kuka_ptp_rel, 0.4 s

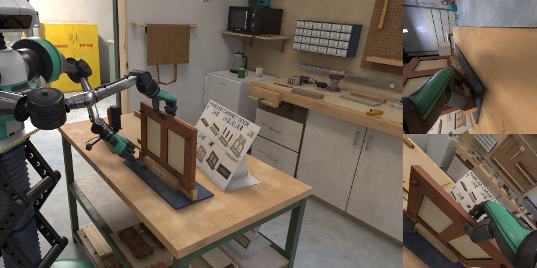R joints 81 4 -74 68 70 -55 5, 548 173 280, 8 11 -99, 54 83 14, 12, tips 21 44 119, 23 73 125, 3 69 124, -10 40 66, -21 39 60. L joints 6 77 -59 121 -37 -34 42, 381 286 25, 63 40 -66, -54 84 0, 4, tips 15 -33 124, 16 -59 125, 7 -44 67, -10 -41 60, -21 -40 54. Torso joints 379. Base. Camera 829 -1026 700, -10 93 -37, 99 13 6

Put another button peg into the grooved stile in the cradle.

R: GRIP(0.0)
L: PTP_REL {A1 0.47, A2 4.32, A3 0.71, A4 6.34, A5 4.30, A6 -2.44, A7 -2.11}
L: GRIP(0.0)
L: SET_ring({ring_x -0.9, ring_y -0.6, ring_z -0.8})
